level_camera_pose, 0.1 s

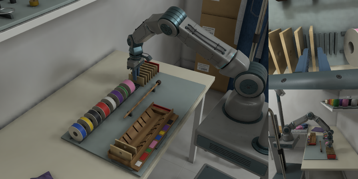R -5 835 1329, 0 100 0, -52 0 -85, 17. Base. Camera 897, -1 57 82, 100 2 0
R499709582500600500448500415017 B500500500

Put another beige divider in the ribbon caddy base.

R499709582500600500448500415000
